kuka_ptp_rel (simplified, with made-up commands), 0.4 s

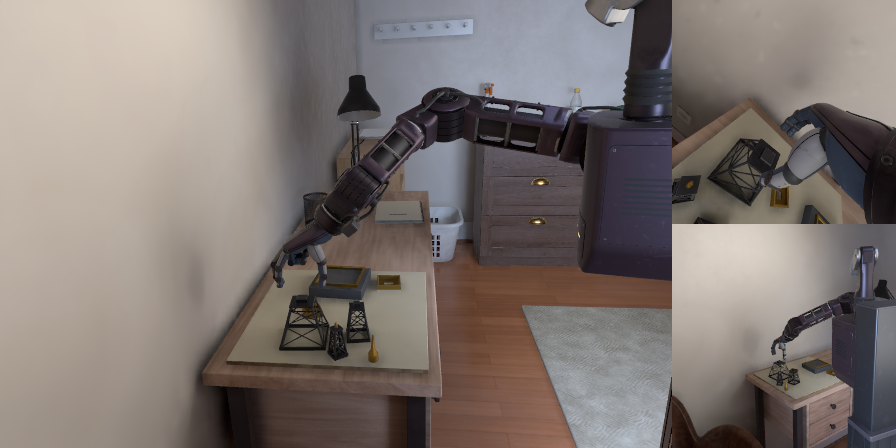R joints 103 7 -116 85 -119 48 -103, 594 112 130, 7 2 -100, 93 35 7, 63, tips 13 2 105, 20 77 105, 5 77 105, -8 34 55, -18 33 50. Torso joints 614. Base. Camera 176 865 529, 39 -86 -32, -92 -40 -5

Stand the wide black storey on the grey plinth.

PTP_REL {A1 -1.36, A2 -0.40, A3 -0.48, A4 -0.71, A5 -1.48, A6 -0.52, A7 0.78}
GRIP(57.3)
SET_thumb({thumb_x 0.1, thumb_y 4.6, thumb_z 0.1})
SET_index({index_x -0.1, index_y -3.2, index_z 0.0})
SET_middle({middle_x 0.0, middle_y -2.7, middle_z 0.0})
